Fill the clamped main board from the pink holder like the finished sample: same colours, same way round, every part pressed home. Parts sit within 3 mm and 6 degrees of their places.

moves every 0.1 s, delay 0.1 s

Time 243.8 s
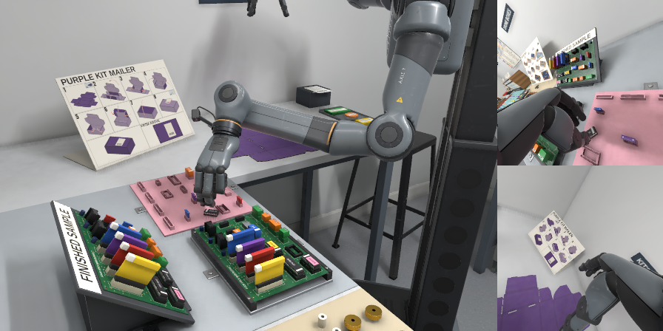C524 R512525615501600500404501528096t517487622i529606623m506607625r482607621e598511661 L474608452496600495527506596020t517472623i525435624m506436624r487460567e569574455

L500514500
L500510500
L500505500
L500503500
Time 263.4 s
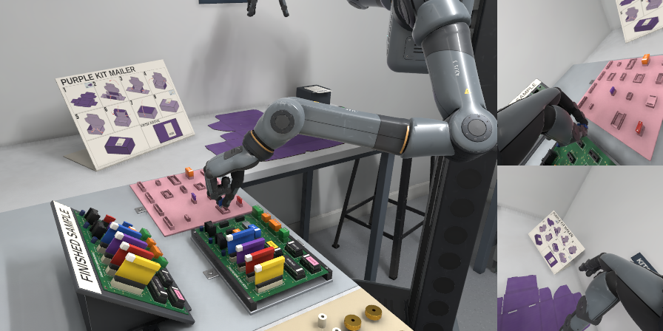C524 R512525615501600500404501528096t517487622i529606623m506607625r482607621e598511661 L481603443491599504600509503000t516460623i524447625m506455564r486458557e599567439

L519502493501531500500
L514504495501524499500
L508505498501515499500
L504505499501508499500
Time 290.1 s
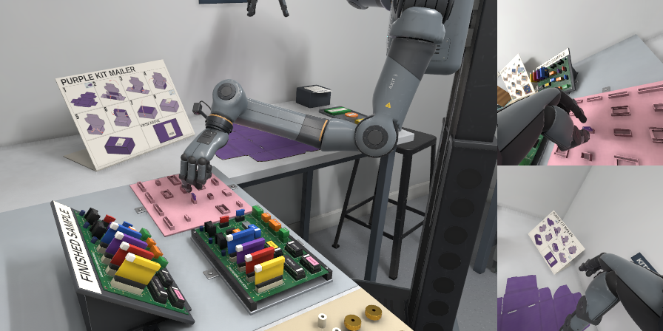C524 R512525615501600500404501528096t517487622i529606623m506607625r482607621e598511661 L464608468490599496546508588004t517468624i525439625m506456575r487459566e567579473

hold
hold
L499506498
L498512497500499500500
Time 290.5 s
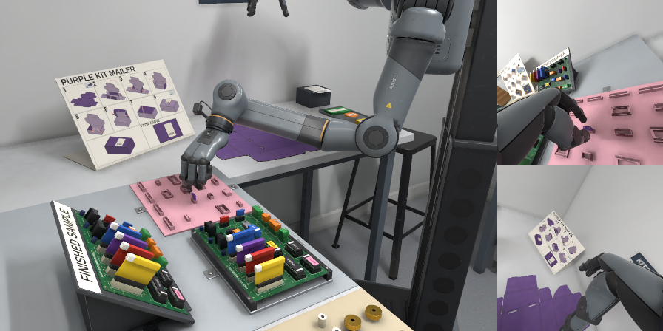C524 R512525615501600500404501528096t517487622i529606623m506607625r482607621e598511661 L464608468490599496546508588004t517468624i525439625m506456575r487459566e567579473

L498512497
L499508499
L500505500
hold
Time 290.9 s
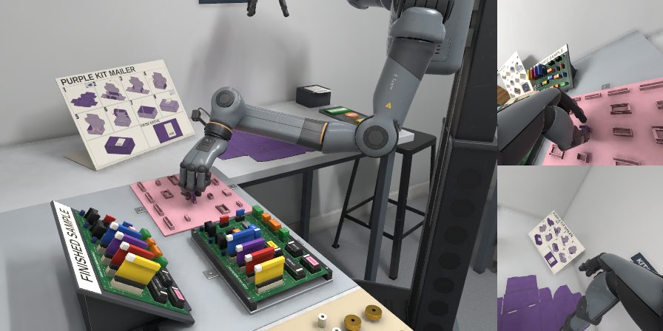C524 R512525615501600500404501528096t517487622i529606623m506607625r482607621e598511661 L463612467490599496545508589004t517468624i525439625m506456575r487459566e567579473

hold
L500500500
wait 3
Lt500494500i500504501
hold
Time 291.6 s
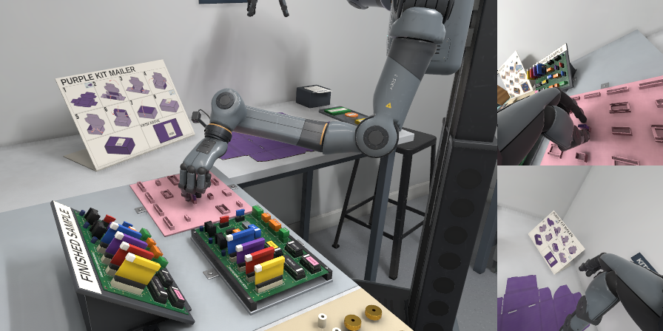C524 R512525615501600500404501528096t517487622i529606623m506607625r482607621e598511661 L463613467490599496545508589004t517468624i525439625m506456575r487459566e567579473

Lt500494500i500505500
Lt500494500i499507500
L501496499t500497499
L501488498t501495498i500506498m500500499
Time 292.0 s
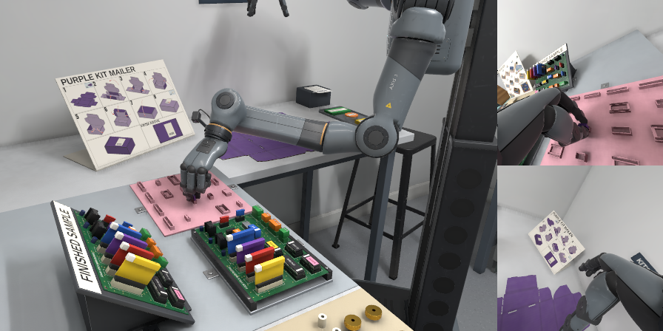C524 R512525615501600500404501528096t517487622i529606623m506607625r482607621e598511661 L463613467490599496545508589000t517462624i524444626m506456575r487459566e567579473

L504480493500507500500t501494498i500506497m500500497r500500497
L509477483500518500500t501494498
L514480473500528500500t501492498i499507498m500500497r500500497e531496461
L517485468500533500500t501492498i499508498m500500497r500500497e537491453
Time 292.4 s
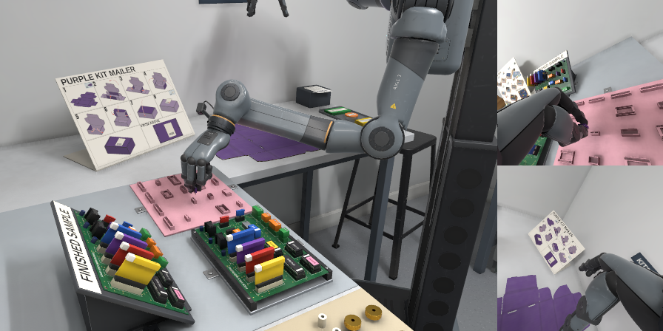C524 R511526615501600500404501528096t517487622i529606623m506607625r482607621e598511661 L465606464490599497556508582000t516461624i524446625m506456573r487459564e571579468

L518489467500536500500t501491498i499509497m500500497r500500497
L518493467500537500500t502491497i499510496m500500497
L518496467500537500500t503489496i499511495m500500497r500500497
L518498467500537500500m500500497
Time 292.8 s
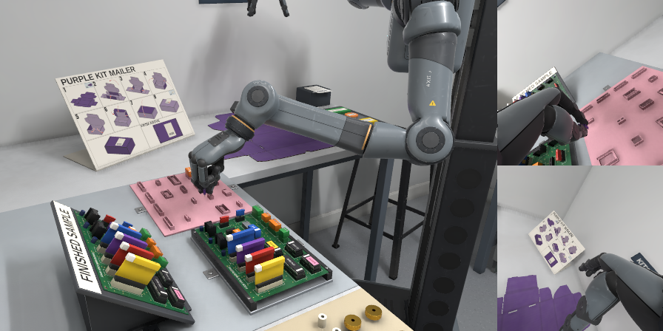C524 R512525615501600500404501528096t517487622i529606623m506607625r482607621e598511661 L473601451490599501590509544000t515460624i524447625m506456569r487459561e587574448

L518500467500537500500m500500497r500499497
L518502467500537499500m500500497
L518505468500535499500
L516507471501532500500m500499498r500499499e499464473
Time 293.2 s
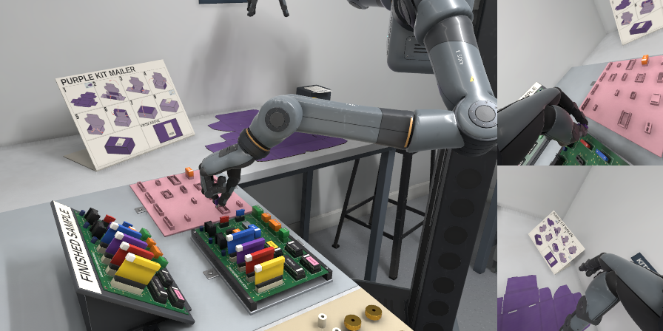C524 R512525615501600500404501528096t517487622i529606623m506607625r482607621e598511661 L481600438492600505599508489000t516460623i524447625m506456565r487459558e598557428

L511509478501525500500
L506510487501516500500
L503509495500508499500
L502507499
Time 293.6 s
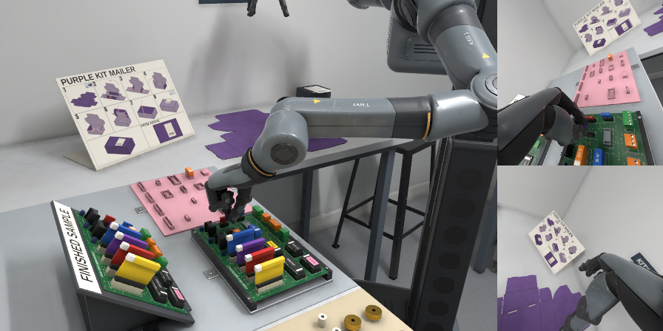C524 R512525615501600500404501528096t517487622i529606623m506607625r482607621e598511661 L485604429494600508588509454000t516460623i524447625m506455564r486458557e597547421

L501504501
L500503501
hold
L500501500
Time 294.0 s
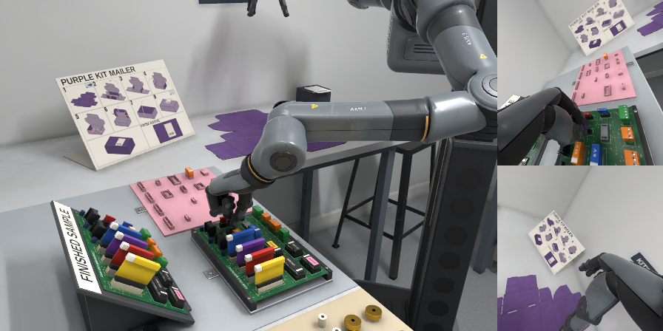C524 R512525615501600500404501528096t517487622i529606623m506607625r482607621e598511661 L486606429495600507587508452000t516460623i524447625m506455564r486458557e596547421

hold
hold
hold
L501501499501498501500t505484495i499516493
L502501497502497501500t505482493i499518491
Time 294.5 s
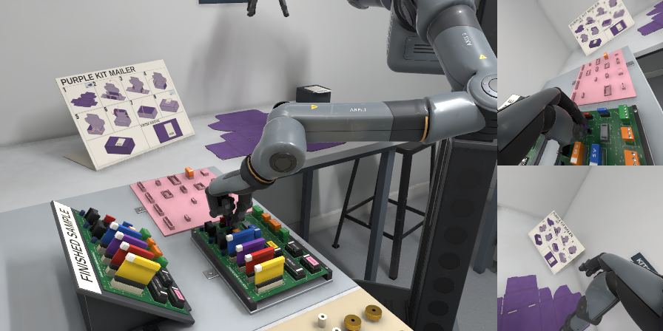C524 R512525615501600500404501528096t517487622i529606623m506607625r482607621e598511661 L486606429495600507587508452000t516460623i524447625m506455564r486458557e596547421

L501501498502497501500
Li499519491
L499502500500500500500
L498502500
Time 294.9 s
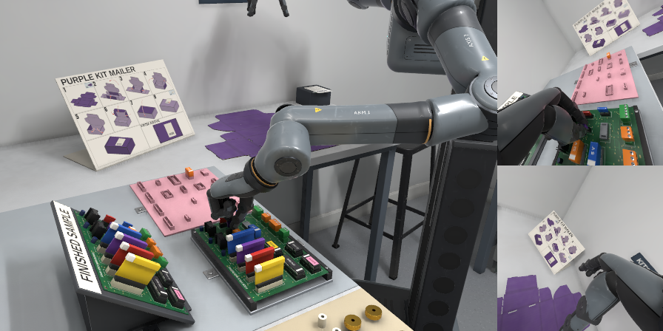C524 R512525615501600500404501528096t517487622i529606623m506607625r482607621e598511661 L486607429493599510589510455000t515459623i524448625m506455564r486458557e597548422

hold
L499502500
L499503500
L499503500
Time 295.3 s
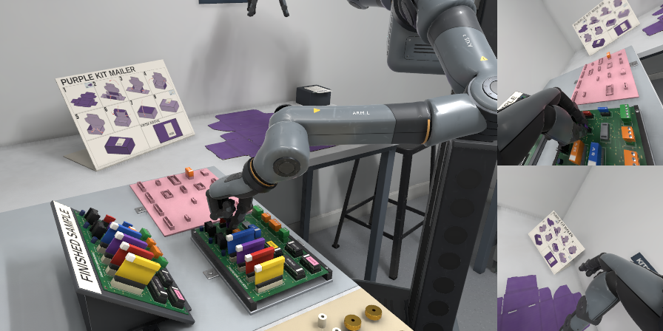C524 R512525615501600500404501528096t517487622i529606623m506607625r482607621e598511661 L486607429493599509589510455000t515459623i524448625m506455564r486458557e596548422

L499503500
hold
hold
L500503500
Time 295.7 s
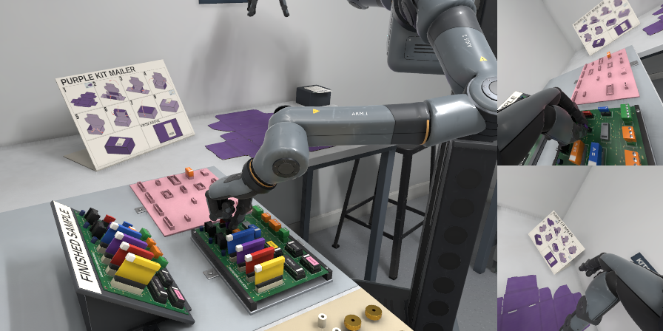C524 R512525615501600500404501528096t517487622i529606623m506607625r482607621e598511661 L485607428493599509589510455000t515459623i524448625m506455564r486458557e596548422

L501504500
L502505501
L502505501
L502506501
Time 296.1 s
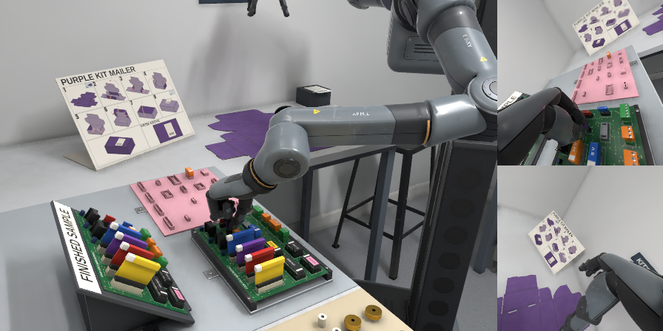C524 R512525615501600500404501528096t517487622i529606623m506607625r482607621e598511661 L486607429493599509589510455000t515459623i524448625m506455564r486458557e596549422

hold
L499506499t507483493
L496506498
L496506498
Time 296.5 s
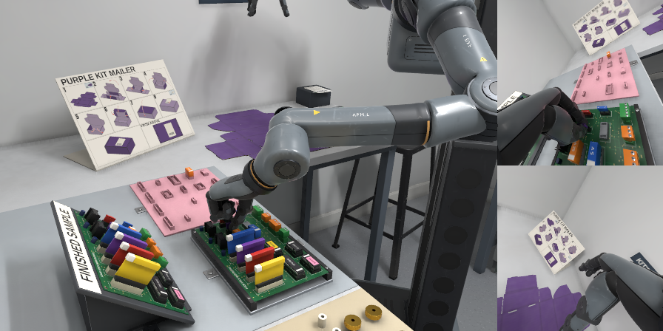C524 R512525615501600500404501528096t517487622i529606623m506607625r482607621e598511661 L486608428493599509589510455000t515459623i524448625m506455564r486458557e596549422

hold
L502505501
L505505502
L504505502
